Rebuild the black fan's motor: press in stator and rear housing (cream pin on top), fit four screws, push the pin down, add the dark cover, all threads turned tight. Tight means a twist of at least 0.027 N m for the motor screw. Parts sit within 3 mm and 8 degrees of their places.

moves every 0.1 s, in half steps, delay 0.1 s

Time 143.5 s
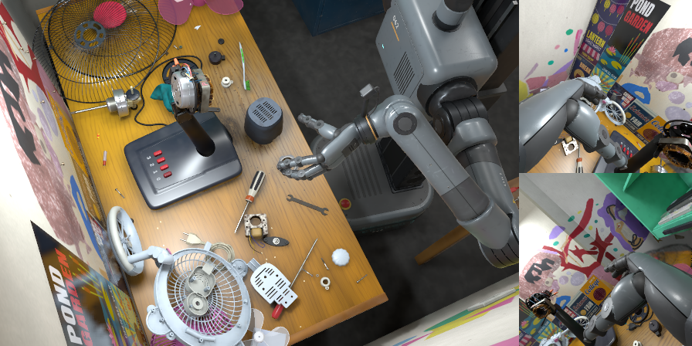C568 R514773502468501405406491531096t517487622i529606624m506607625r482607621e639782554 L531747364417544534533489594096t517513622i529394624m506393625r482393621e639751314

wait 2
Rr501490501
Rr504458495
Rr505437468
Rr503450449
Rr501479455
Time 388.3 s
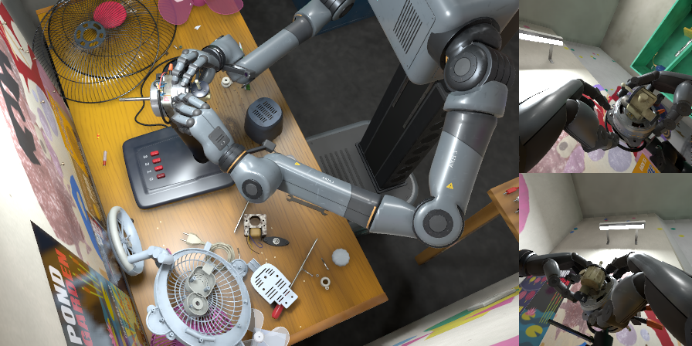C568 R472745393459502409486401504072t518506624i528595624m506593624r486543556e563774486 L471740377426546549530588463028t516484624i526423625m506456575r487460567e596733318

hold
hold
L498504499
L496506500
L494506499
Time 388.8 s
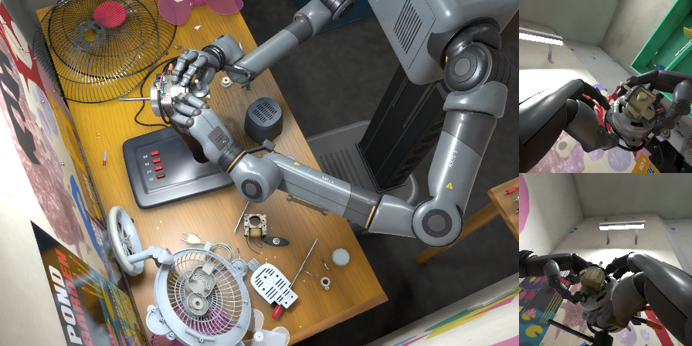C568 R472745393459502409486401504072t518506624i528595624m506593624r486543556e563774486 L471741377426546549530588463028t516484624i526423625m506456575r487460567e596734318

L494506499
L497506498
L497508498
R499498497 L497510498i500502500
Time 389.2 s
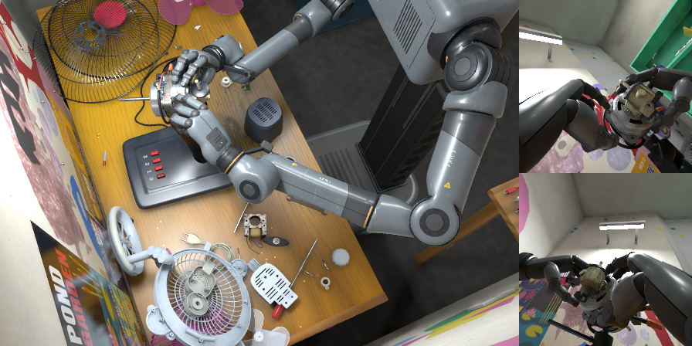C568 R472745393459503409486401503072t518506624i528595624m506593624r486543556e563774486 L470742377426546550529588463029t516484624i526421625m506456575r487460567e595734319

L496510500
R500498500 L496508500i500504500
Li499505500
Li499506500
L496506500i499507499
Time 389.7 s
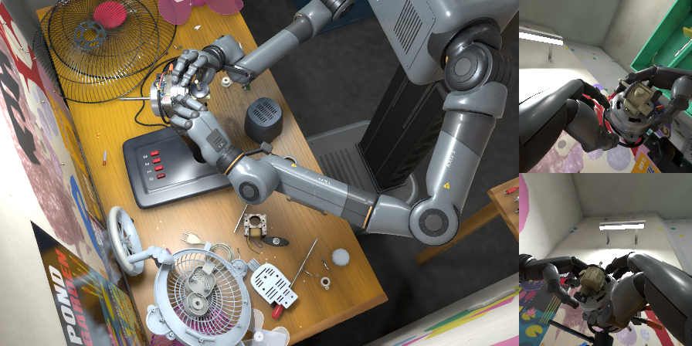C568 R472745393459502409486401504072t517506624i528595624m506593624r486543556e563774486 L470742377426545550529588463030t516484624i527420625m506456575r487460567e595734319

R500498500 Li499508499
L497506498i499508499
L496508495i499509499
R499498497 L497508493
Li499510499
Rt507564476i498465497m499469494 L497508493
Ri498465497m499469494 Li499511499
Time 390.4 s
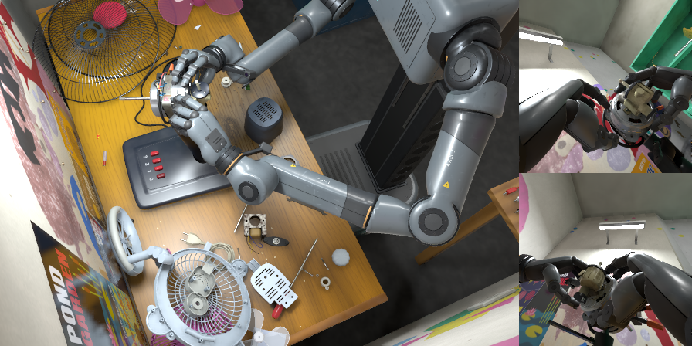C568 R472745393459503409486401504072t517505624i528594624m506592624r486543556e563774486 L470742377426545550529588463030t516484624i527420625m506456575r487460567e595734319

Ri498465497m499469494 Li499512499
Ri498465497m499469494
Ri498465497m499469494 Li499513498
Ri498465497m499469494 L497510493i499513498
R498500499i498465497m499469494 L498512492i499514498
Ri498465497m499469494 L498514492
R499502497t509565476i498466497m499470494 L499514490i499515498
Ri498465497m499469494 Li499516497
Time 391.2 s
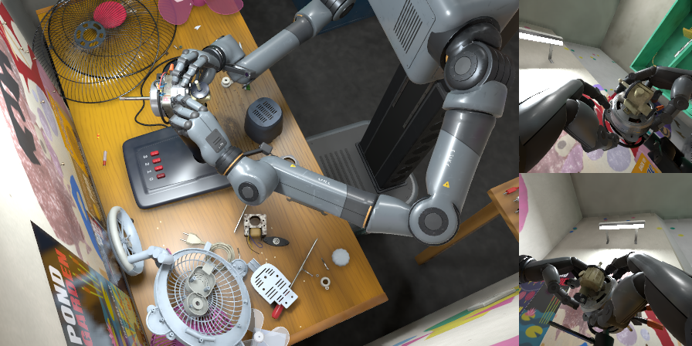C568 R472745393459502409486401504072t517505624i528594624m506592624r486543556e564774486 L470742376426545550528588463030t516484624i527420625m506456575r487460567e595734319

Ri498465497m499469494 L498514492499498497500
Ri498465497m499469494 Li498518497
Rt509565475i498465497m499469494 Li498518497
Ri498465497m499469494 Li498519496
Rt508564476i498465497m499469494 Li498520496
R498500499i498465497m499469494 L497510493
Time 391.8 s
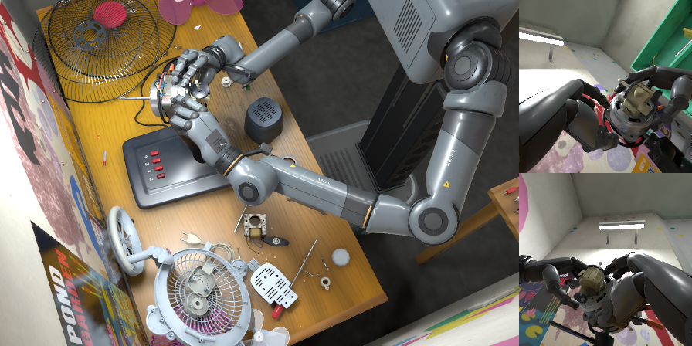C568 R472745393459502409486401504072t517505624i528594624m506593624r486543556e564774485 L470742376426545550528589463030t516484624i527420625m506456575r487460567e595734319

Ri498465497m499469494 L498508496i498521496
R497502501i498465497m499469494 L499506497
Ri498465497m499469494 L500504500i498520496
Ri498465497m499469494 L504500500i498520495
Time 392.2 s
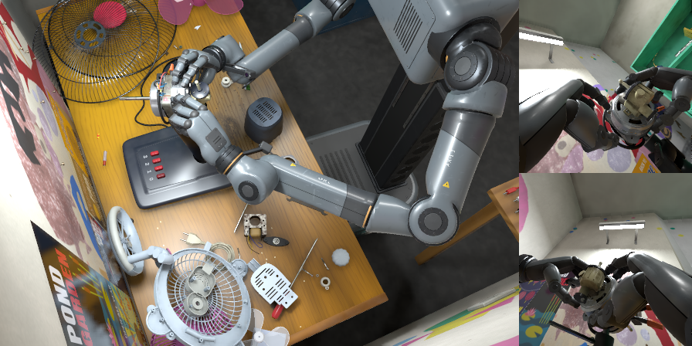C568 R472745393459502409486401504072t517505624i528594624m506593624r486543556e563774486 L470741377426545550529588463028t516484624i526423625m506456575r487460567e595734319

Ri498465497m499469494 L508496498
Ri498465497m499469494 L510494492i499516496
Rt509564475i498465496m499469493 L508492486i500505499
R498502499i498465497m499469494 L506490490i501488503
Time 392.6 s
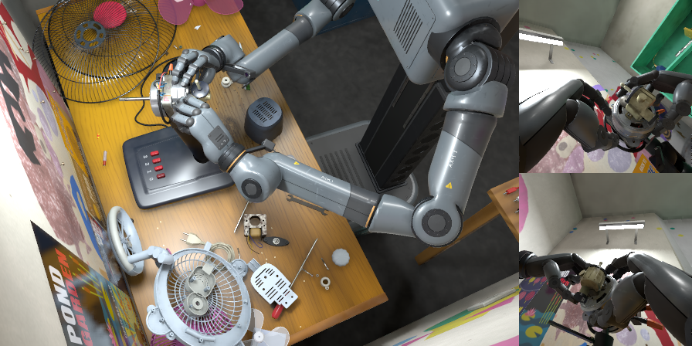C568 R472745393459502409486401504072t517505624i528594624m506593624r486543556e563774486 L472740376426546549530588463019t516484624i525441621m506456575r487460567e597733318

Ri498464497m499468494 Li501484504
Rt508563476i498464497m499468494 Li501487503
Ri498464497m499468494 L500500500
Ri498464497m499468494 Li500498500
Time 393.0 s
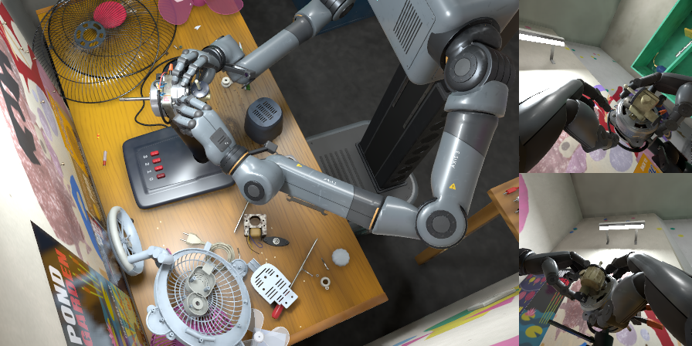C568 R472745393459502409486401504072t517506624i528595624m506593624r486543556e563774486 L472739375426546549530588463027t516484624i526425625m506456575r487460567e597732317

Rt504535494i500482500m499483498 L504498498
Rt500500499i500499500m500499500 L509492494
Rt500499500i500501500m500501500 L512488491
Rt500499500i500501500m500501500 L512486491
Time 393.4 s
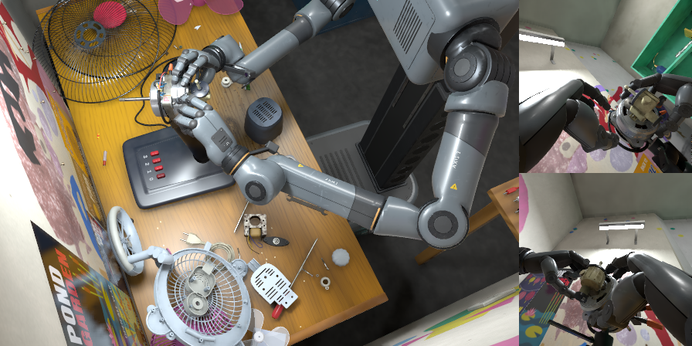C568 R472745393459502409486401504075t517504623i528596624m506594624r486543556e563774486 L474738374426546549530588463028t516484624i526424625m506456575r487460567e599731317

Rt500499500i500501500m500501500 L512488491
Rt500499500i500502500m500502500 L512488491
Rt500489500i500505501m500508501r500499504 L512488491
R500500500t500486499i501507500m500513500r500497506 L513486489
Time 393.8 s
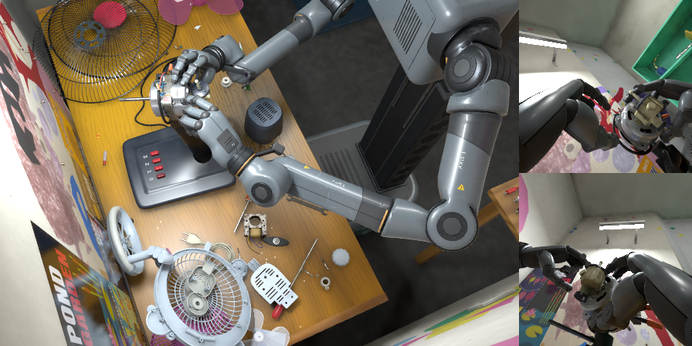C568 R472745393459502409486401504080t517501623i528599624m506597624r486543556e563774486 L476735372426546549530588463028t516484624i526424625m506456575r487460567e602729315

Rt500490499i501506499m500511500r500498507 L514486492
R501500503i500502500m500502500r500499505 L514486492
R505500508i500499500m500496500r500500504 L514488492
R507498516t500501500i500498501 L514488492
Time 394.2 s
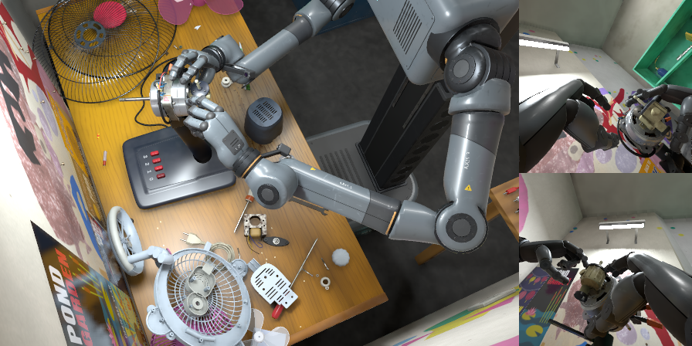C568 R472745394459503409485401504096t517489622i529605624m506608625r487540564e564774487 L479732370426546549530588463028t516484624i526424625m506456575r487460567e605727314

R511498528e508500533 L514486492e514480492
R517498541r500500501e511500551 L512486491
R521500550e517498553 L510490495
R523498551e523498547
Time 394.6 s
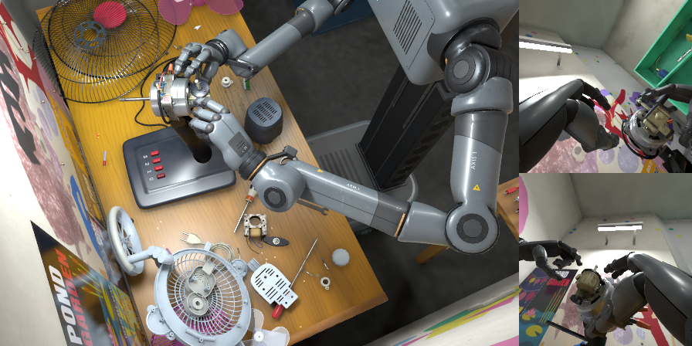C568 R475745400459503409485401504096t517490622i529604624m506604624r487540566e567774496 L482729368426546549530588463028t516484624i526424625m506456575r487460567e608723312

R517498538
R508500517 L500500500
hold
hold
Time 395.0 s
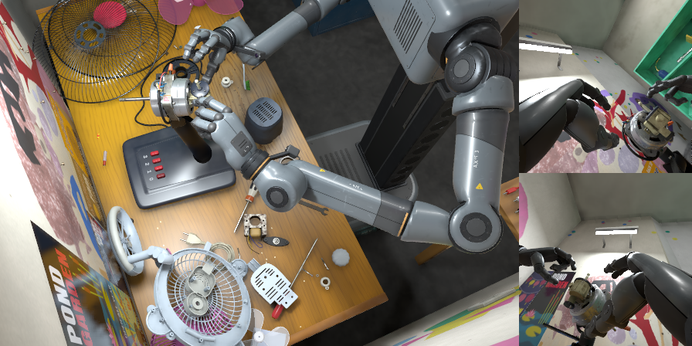C568 R478745407459503409485401504096t517490622i529604624m506604624r487540567e570774500 L483729369426546549530588463028t516484624i526424625m506456575r487460567e608723312

hold
hold
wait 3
Lt500501500i500498500m500500501
Lt500507501i501491502m500499512r500501505
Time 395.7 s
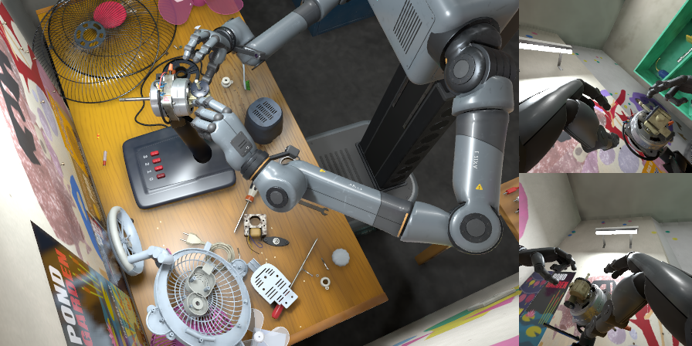C568 R478745407459503409485401504096t517490622i529604624m506604624r487540567e569774500 L482729368426546549530588463028t516484624i526423625m506456575r487460567e608723312

Lt500517501i502482501m500485534r500498525
Lt501524498i502476498m500455545r499472549
Lt501521497i502480497m500443534r496445547
Lm500456514r495438525
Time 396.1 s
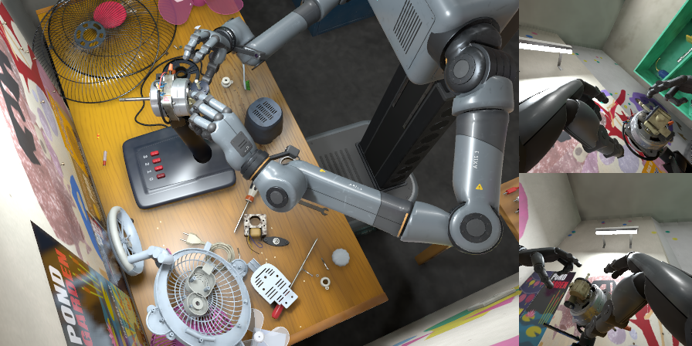C568 R478745407459503409485401504096t517490622i529604624m506604624r487540567e569774500 L482729368426546549530588463084t517508623i529398624m506417624r486434617e608723312

Lm500476501r497462505
Lm500491499r498483498
hold
R503496499503504502500t500510501i499493500m500494500 L500498504495504497500t500498501i500502501m500501500r500499499
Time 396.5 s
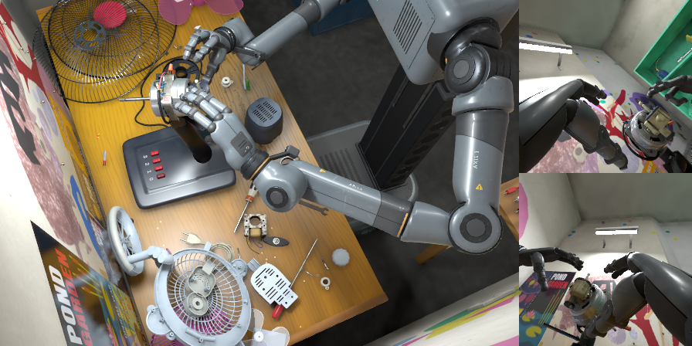C568 R478745407459503409485401504096t517490622i529604624m506604624r487540567e569774500 L482729368426546549530588463096t517513622i529394623m506393625r482394622e608723312

R508490498509514508500t500515501i499488500m500489500 L496498507484512492500
R515484495519524514500t500515501i499488500m500488500 L486492512475522487500
R521482492529530518500t500506500i499490500m500488500 L474482524470532484500e428412496
R525480490534532518500t500504500i499495500m500495500 L463472534465538481500e405424510
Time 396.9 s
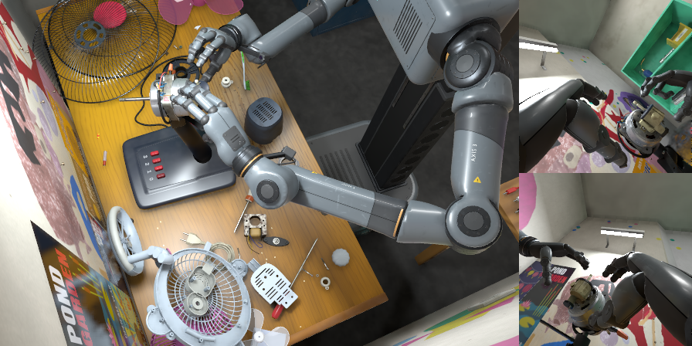C568 R480742406445510417494401492068t517506624i527589625m506591624r487540567e576775498 L480728371438559551529578445096t517511622i529396624m506395625r482395621e598708310

R526480488541532520500i500497500m500495500 L454470545461542476500e386430526
R530480485547530524500t500508500i500498500m500498500r500500499 L447468552456542473500e373422547
R533486485551526524500t500501500i500499500m500498500r500500501 L447474552452540471500
R532488482554522526500t500499500r500500501 L452480548449538469500
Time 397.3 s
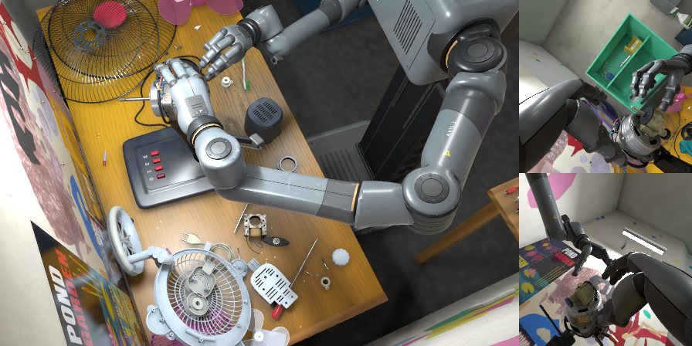C568 R486739403426525438504409458059t517511624i527586625m506587625r487540566e581775500 L471724381467584543519551416096t517511622i529396624m506395625r482395621e573693320

R533490480555518524500 L461492537445530467500
R531494479555516524500 L470506526447522468500
R531496479557514525500r500500499 L482524515464512478500
R530500478557512525500 L491536506481504489500
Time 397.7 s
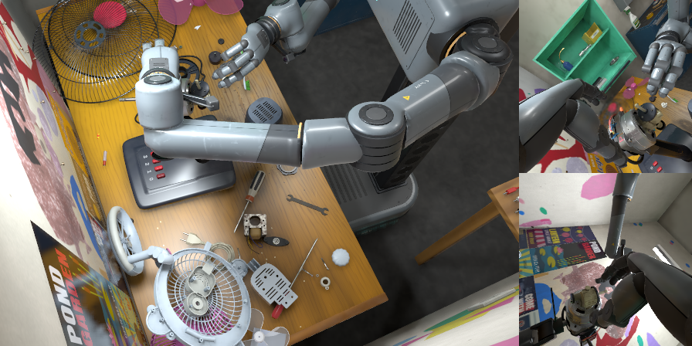C568 R492738400414532461511436424061t517508624i527586625m506586625r487540567e563770511 L465726387492599514510515402096t517511622i529396624m506395625r482395621e553683341

R526504476558510524500 L498528499
R523506474559508522500
R516508477559506522500
R506510483559504519500
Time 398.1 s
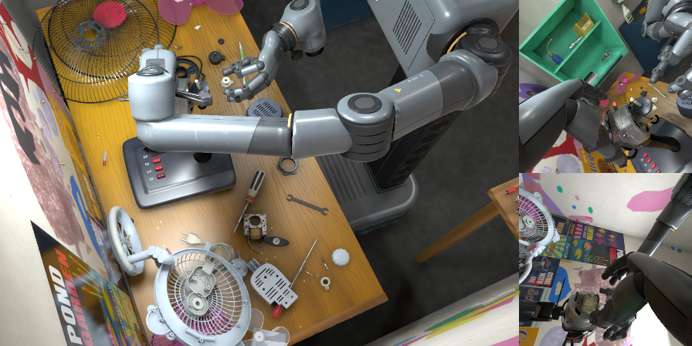C568 R496739395406529480513477404061t517508624i527586625m506586625r487540566e540761510 L465729386494599511510512401096t517511622i529396624m506395625r482395621e552684342

R484510488545504511500
R467510492528504503500
R474506496513502498500 L499500502500502500500
hold
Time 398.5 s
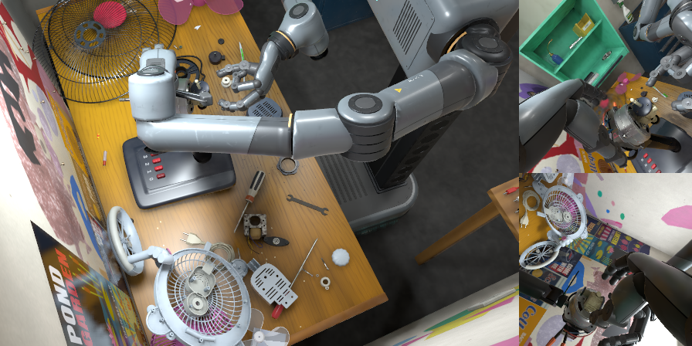C568 R492741393405528489511501401061t517508624i527586625m506586625r487540566e531755504 L465729386494599511510512401096t517511622i529396624m506395625r482395621e552684343

L502500501
R503500499 L503500499
R501500498
hold
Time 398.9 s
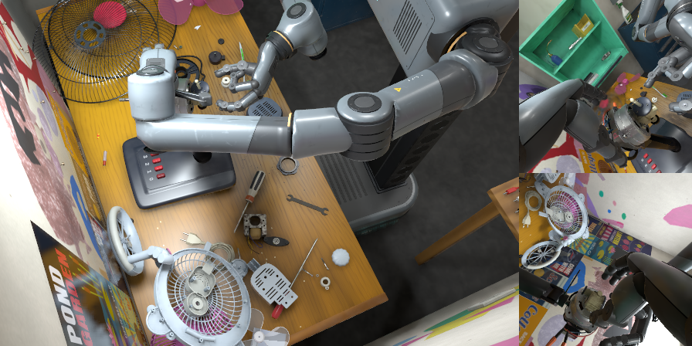C568 R492741393405528489511501401061t517508624i527586625m506586625r487540566e531755504 L465729386494599511509512401096t517511622i529396624m506395625r482395621e551684343

hold
hold
R500500500 L500500500
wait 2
R483504497 L498516503t500497501m500499500r500503500
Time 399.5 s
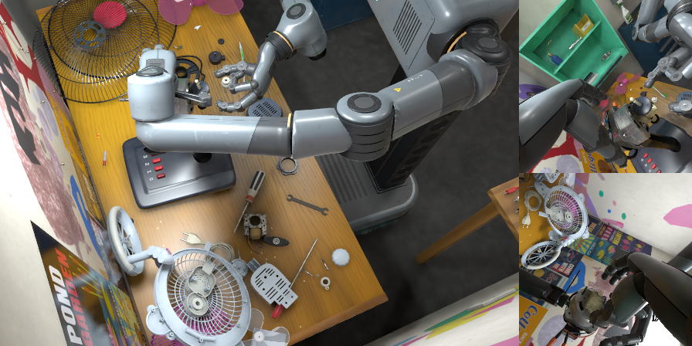C568 R492741393405528489511501401061t517508624i527586625m506586625r487540566e531755504 L465729386494599511509512401096t517511622i529396624m506395625r482395621e551684343

R467508496t501515499i499493500m500493499r500500499 L494532506498498499500i500503501m500503500
R460512497t500502500i500498500m500498500r500500501 L493540508
R463510496t500510500i500494500m500494500r500499500 L494536506
R472508497t499496500i500501500m500500501r500500501 L498528503
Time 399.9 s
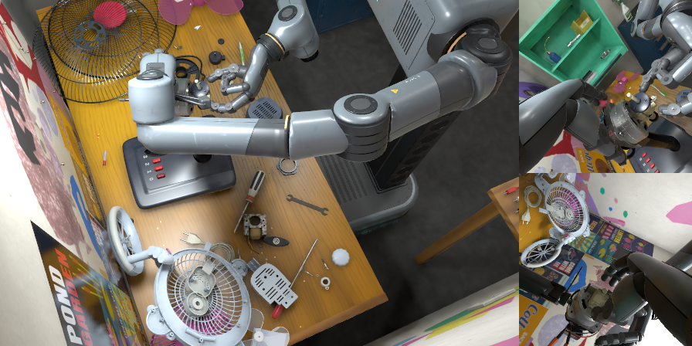C568 R485743392405528489511501401051t517515624i527582625m506582624r487540567e529754505 L464736387495599511510511401094t517508623i529398625m506397625r482398621e550687344

R478506498i500501500 L501522503
R482506499t500495500 L501518503
R482506499 L499518502
L499512502
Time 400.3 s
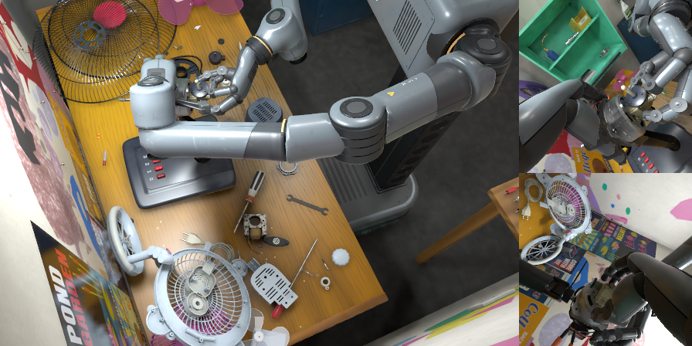C568 R480744392405528489511501401053t517512624i527582625m506582625r487540567e529753505 L463741388494599511510511401094t517508623i529398625m506397625r482398621e550690344

R496500500 L500506500
hold
hold
hold
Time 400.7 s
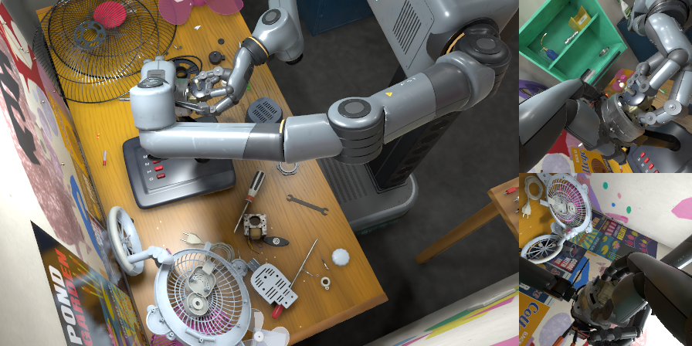C568 R479744392405528489511501401054t517512624i527582625m506582625r487540567e529753505 L463742388494599511510511401094t517508623i529398625m506397625r482398621e550690344

Li500501500
Rt500505500i500495500m500494500 Lt499495500i500499500m500504500r500505500
hold
Rt500505500i500495500m500494500 Lt500495500m500505500r500505500
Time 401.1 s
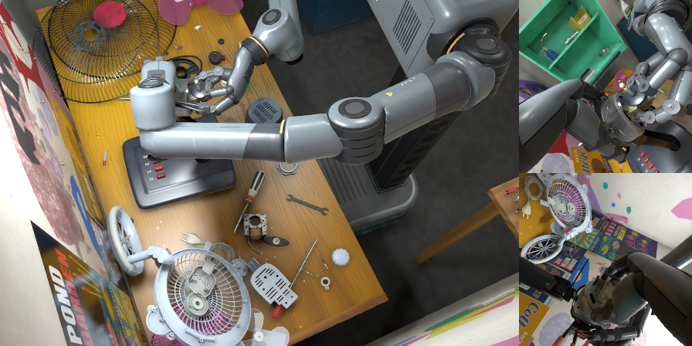C568 R479744392405528489511501401047t517515624i526579625m506577625r487540567e529753505 L463742388494599511510511401089t517504624i529397625m506399625r483402621e550690344

Rt500504500i500495500m500494500 Lt500496500m500505500r500505500
Rt500504500i500495500m500499500 Lt500496500m500505500r500505500
Rt500509499i500495499m500494498r500500499 Lt500496500m500499500r500505500
Rt503532491i499485497m500484494r500500497 Lt500496500m500499500r500505500
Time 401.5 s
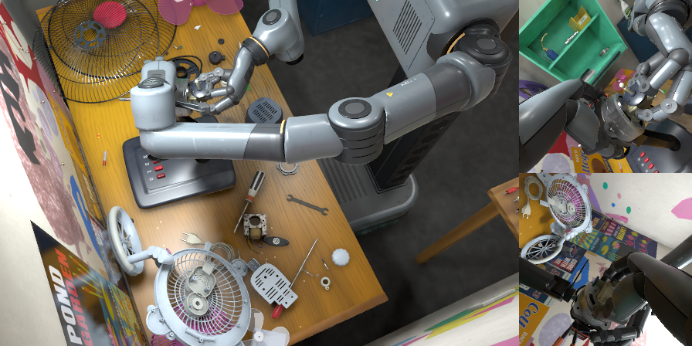C568 R479744392405528489511501401041t517517624i526575625m506575625r487540567e529753505 L463742388494599511510511401083t517499624i529397624m506402624r483408621e550690344

Rt506551477i498474492m500474489 Lt500496500r500505500
R501500498500498500500t507556471i498472490m500472487r500500497 Lt500496500r500505500
R501500498t508559469i497469490m500470487r500500497 Lt500496500r500501500
Rt509560467r500500497 Lt500490500i499507502m500504500r499494500
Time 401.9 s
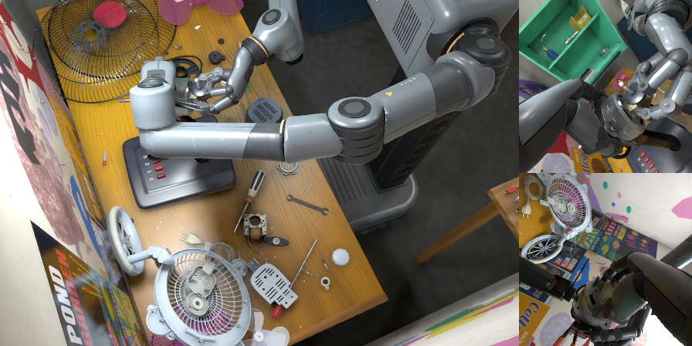C568 R479744392405528489511500401038t516517624i526572624m506571624r487540563e529753505 L463742388495599511511511401081t517496624i529397624m506401624r484412621e550690344

Rr500500497 Lt501466496i498522504m500512500
Rt509561466i498473490m500473488r500500497 Lt504446485i497535503m500519500
Lt505441479i497537501m500520499r500501500
Ri498472490r500501497 Lt505440477i497537500m500519498r501509500
